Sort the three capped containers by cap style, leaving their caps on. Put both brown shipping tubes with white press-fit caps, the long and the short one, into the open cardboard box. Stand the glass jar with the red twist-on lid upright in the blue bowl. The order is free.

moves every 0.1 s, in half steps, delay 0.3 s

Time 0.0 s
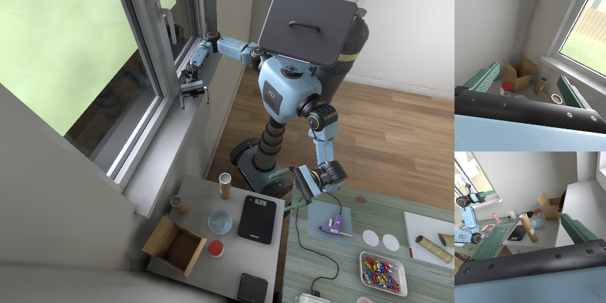C559 R463682426517509402402514485110e481676550 L546670313406509469468491594110e626731350

hold
R510496513 L491512495
R522486532502500499500 L479532485501500497500
R534478553507500501500 L466554475503500490500
R546474570510500503500 L454572467504498483500
R550472577514500503500 L451582464506498478500
R552472580519498503500 L450584462507498474500
R552472580521498504500 L450584462506496472500
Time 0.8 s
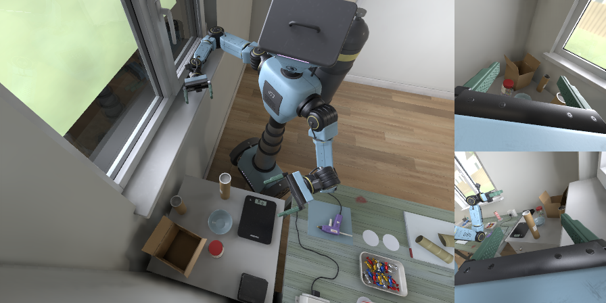C559 R469679435516512402402513485110e486673556 L540679309406514469467492594110e625733352

R552472580523500504500 L450584462508496471500
R550472581522500502500 L451584464508498471500
R550470581520498503500 L451584464508498471500
R552470580521498504500e577504529 L452584461507496469500e456484472
R553470582521498504500 L452582461507496469500e448484473
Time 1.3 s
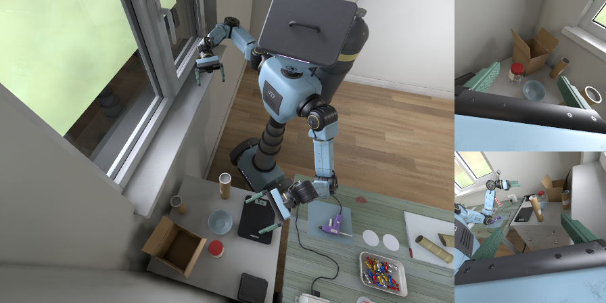C559 R483671457515530406402513488110e507667572 L526702299414539468463494593110e622730347

R551470583520498503500 L451582464508498471500e445486477
R551470583522498502500 L453582463507498475500e441486483
R550470581519498503500 L455576464505498481500e444490490
R549470579514498503500 L458566470504498488500
R544472566510498503500 L470544480
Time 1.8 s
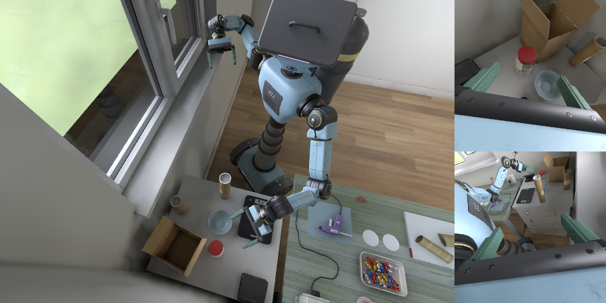C559 R498663479514548414401512491110e528668580 L512725289429563470461499592110e610725339

R534478551506498500500 L485518491
R519486531 L497502499500500500500
R508494514
L500500500
hold
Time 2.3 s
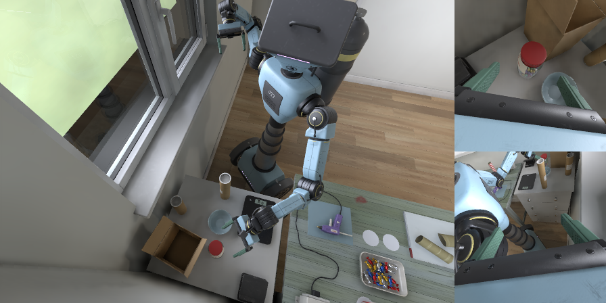C559 R509656496513557419401511492110e543671582 L504738283434569471460500592110e599724338

hold
L490510496
L475526491
L459542484
L451552479500498500500
L450554477
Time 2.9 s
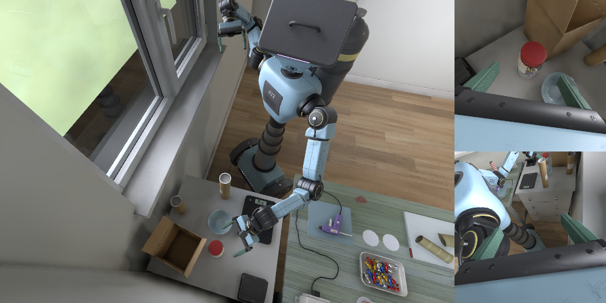C559 R509656497514557419401511491110e544671582 L504738283434569471460500592110e599724338

L453550480
L464540485
L473528487
L484516493
L495506498
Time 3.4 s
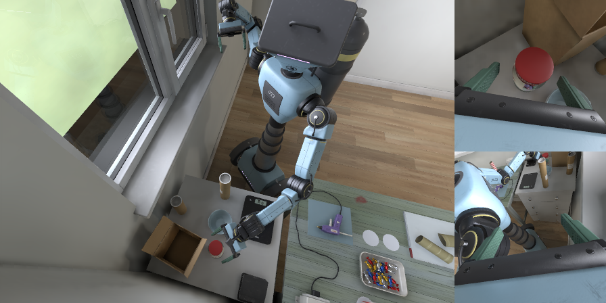C559 R509656497514557419401512491110e543671582 L492750278434570471459500591110e586722340

hold
L500500500
L500500500500500500460
L500500500500500500460
L500500500500500500460
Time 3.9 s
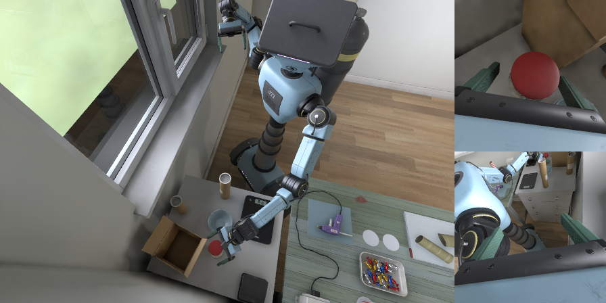C559 R509656497514557419401511491110e543671582 L487756276434569471459500591110e581721340

L500500500500500500473
hold
hold
L500500500500500500490
L500486500500500500490
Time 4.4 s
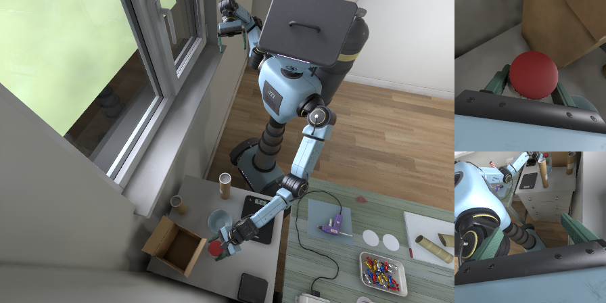C559 R509656497514557419401512491110e543671582 L487756276434569471459500591070e581721340

L501462502500500500490
L500436515e507500497
L503424535500502500500
L506428558
L508440572
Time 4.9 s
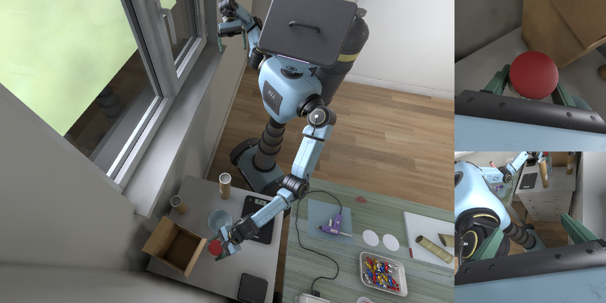C559 R509656497514557419401512491110e543671582 L487751277434570471459500591070e581720339

L508458585500502500500
L510472593
L508496585500502500500e519532527
L508518568e516532530
L504522542
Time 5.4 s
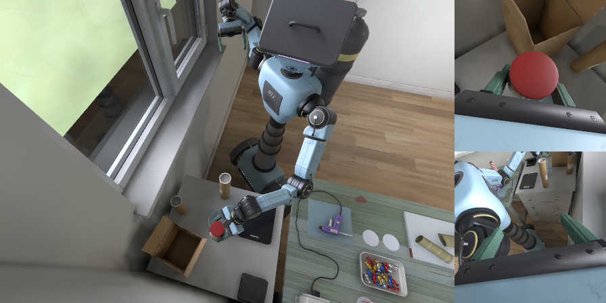C559 R509656497514557419401512491110e543671582 L490735295434570471460500592070e587724341

L500510517
hold
hold
L503522501
L503546503501502502500
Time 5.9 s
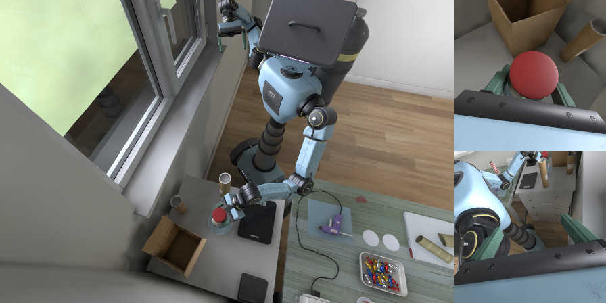C559 R509656497514557419401512491110e543671582 L491738308434570472461500592070e591730346

L503556503
L503550501
L500540500
L500530500
L500516500
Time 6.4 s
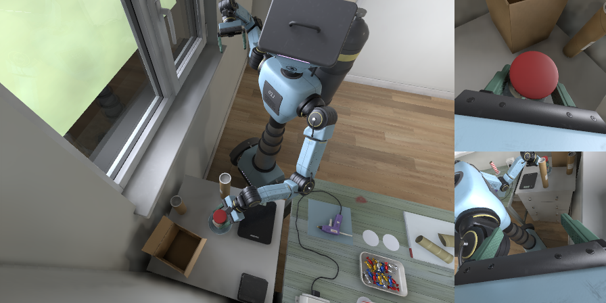C559 R509656497514557419401512491110e543671582 L491747308433569473462499592070e594732348

L501508502500500500518
hold
hold
hold
hold
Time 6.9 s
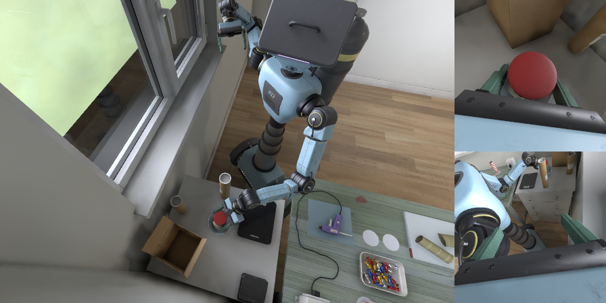C559 R509656497514557419401512491110e543671582 L491753308433569473462500592084e595734350

hold
L498472501500506500500
L494442502499514503500
L485430506500524504500
L473434513500532506500e482472471
L459444516500536506500e467472477
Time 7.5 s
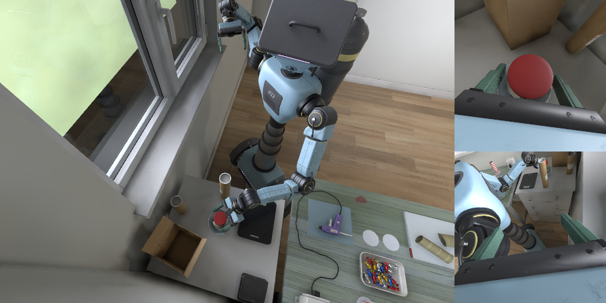C559 R509656497514557419401512491110e543671582 L491749308432569475465500594088e595733349

L446456522499538507500
L439466525499538509500
L436474524501538508503
L434478524500538506500
L434476524499536507500
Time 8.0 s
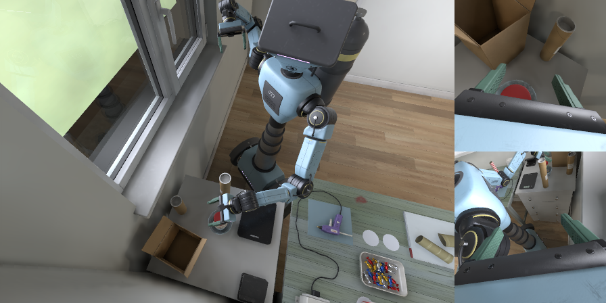C559 R509656497514557419401511491110e543671582 L481734313424564497496499600088e588726342

L435468526500530506500
L440464522500522504500
L464474512499512503500
L489492504
R502498499
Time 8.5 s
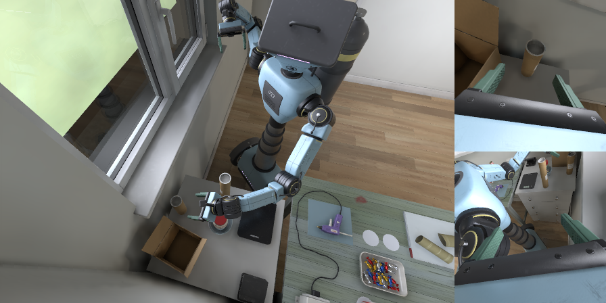C559 R509656497514557419401511491110e543671582 L463726319423560523528499596091e571715340

hold
hold
hold
L501500497
hold
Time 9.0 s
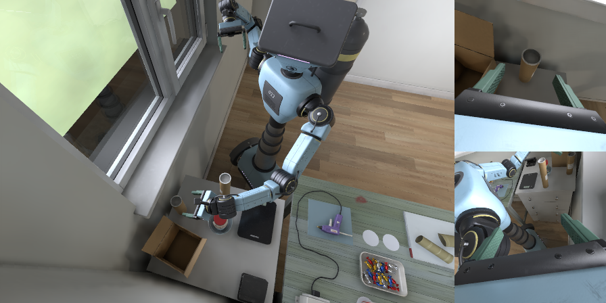C559 R509656497514557419401511491110e543671582 L460724321423559525531500595091e566711341

L501500497
hold
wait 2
L481514507
L463530515
L445542520
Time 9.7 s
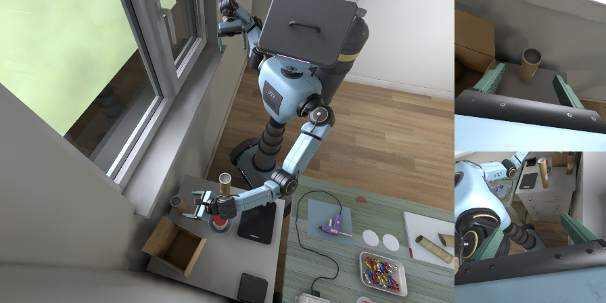C559 R509656497514557419401512491110e543671582 L460724320423559525531500595091e566711341

L439544520501500502500
L442544521
L449538518
L460530514
L473522509
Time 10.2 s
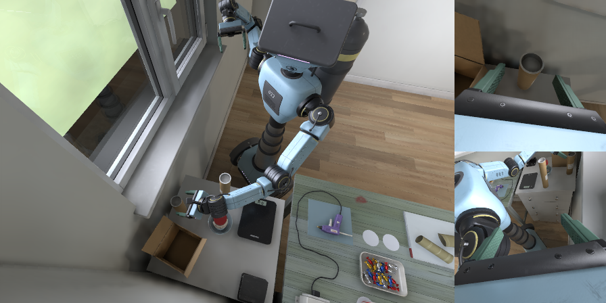C559 R509656497514557419401511491110e543671582 L449732324423559525531500595091e557708346

L486510503
hold
hold
hold
L500502500500500500460
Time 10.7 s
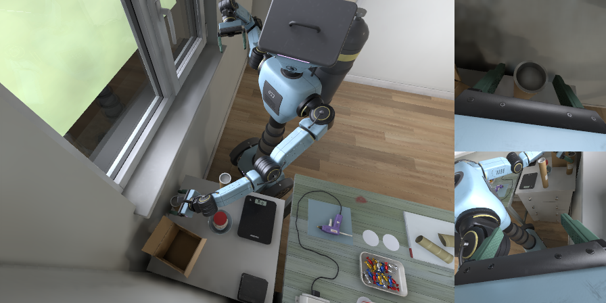C559 R509656497514557419401511491110e543671582 L440739327423559525531500595091e547701351

L500502500500500500460
L500500500500500500460
L500498500500500500474
hold
hold
L505486496500498500490
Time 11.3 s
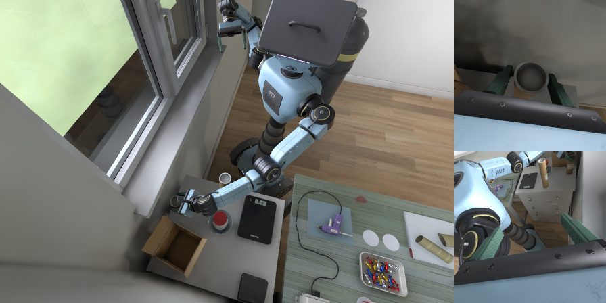C559 R509656497514557419401512491110e543671582 L440739327423558525531500595058e547701351

L512460493500494500490
L518438486500486500490e534532484
L519426482500476500500
L517424478500468500500
L513430478500464500500
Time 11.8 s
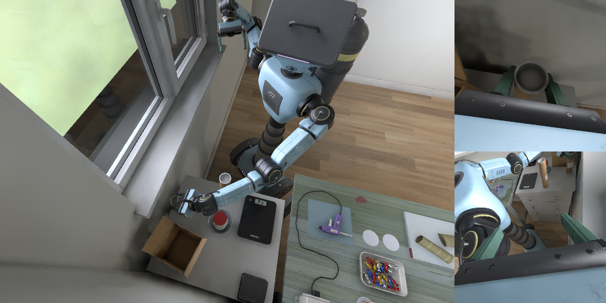C559 R509656497514557419401512491110e543671582 L441735326422559523529500596052e550703349

L509434475500464500500
L508436471500464500500
L506438467500464500500
L505440465501464502500e486484502
L504442462501464502500e484476498
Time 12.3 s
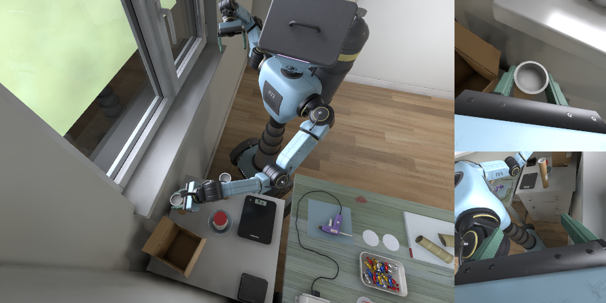C559 R509656497514557419401512491110e543671582 L445716321419559500500500600052e556707345

L505444459502464499500e488458486
L505446453500462500500e491446478
L503450449500464500500e490440480
L502458445500464500500e488436486
L502464441500464500500e483432490
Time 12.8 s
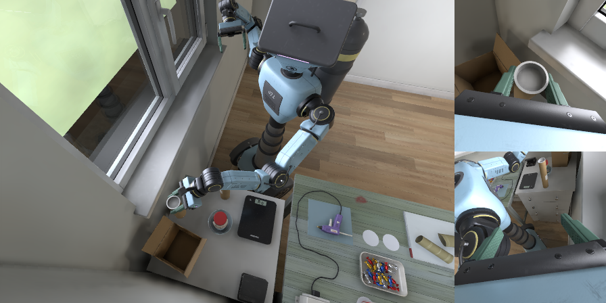C559 R509656497514557419401512491110e543671582 L447700311424559473466500594052e554700343

L501482433500464500500e478436500
L502502424500464500500e472440511
L503520428500470500500e472448516
L507536437500482500500e479464513
L506534457500490500500e487480512
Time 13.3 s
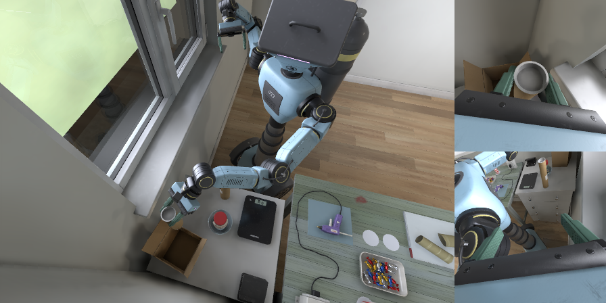C559 R509656497514557419401511491110e543671582 L447690294438559448436500577052e549683340

L503518480
L499506498
hold
hold
hold
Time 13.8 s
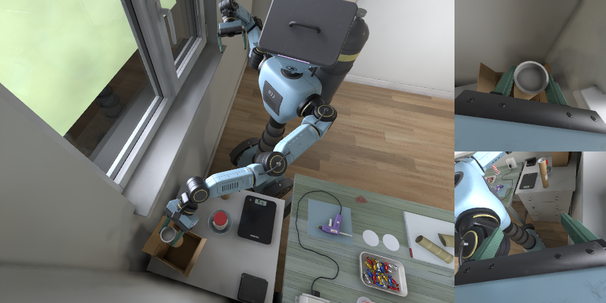C559 R509656497514557419401512491110e543672582 L448696280448559439424500565052e545674344

hold
L498500501
L498500501
hold
hold
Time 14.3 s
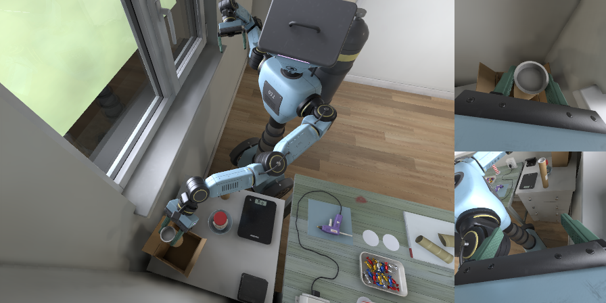C559 R509656497514557419401512491110e543671582 L448696280447559439424500565052e545674344

R500502500 L500500500
R500510500e500512500 L500510500e500508500
R500526500e503524501 L500526500e500524500
R500540500e504536500 L500542500e500540500
R500546500e506542500 L500548500e502544499
R500544500e503542501 L500542500e502540499
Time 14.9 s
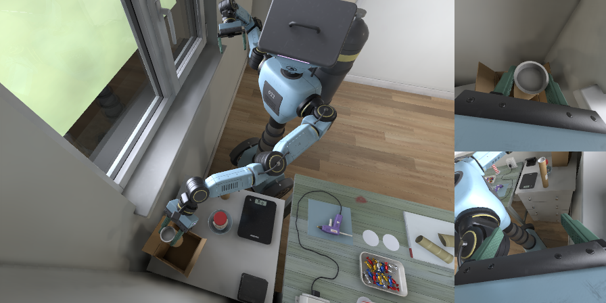C559 R509657497514557419401511491110e543672582 L448698280447559439424500565052e544675344

R500534500e498536501 L500530500e500534500
R500516500e491524499 L500516500e498522501
hold
hold
hold
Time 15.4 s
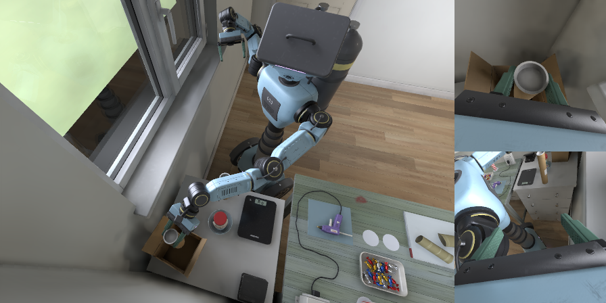C559 R509668497514557419401511491110e544683582 L448709280447559439424500565052e544685344

hold
hold
hold
L501526497
L502556495e502518495
L502582495498498501500e503526497
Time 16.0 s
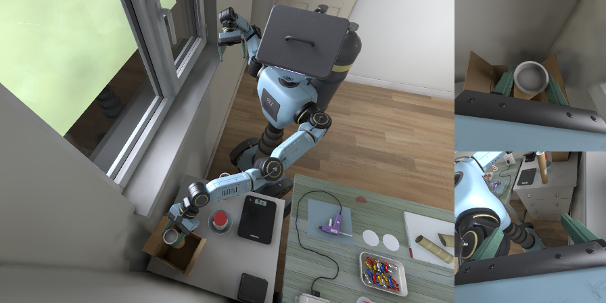C559 R509668497514557419401512491110e543684582 L448709280447559439424500565052e544686344

L501590497e498530505
L501584502e490530513
Re498504501 L501574502e486528519
L500554500e484518519
L500538500e483512518
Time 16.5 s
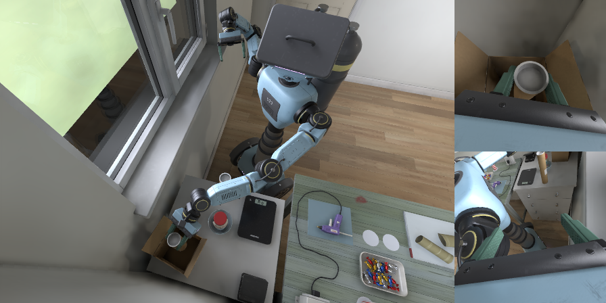C559 R509668497514557419401512491110e544683582 L448722279448558438424500564052e545691345

L500518500e488504513
L501510502500500500518e490502508
Le494500502
Le497500499
Le497500499
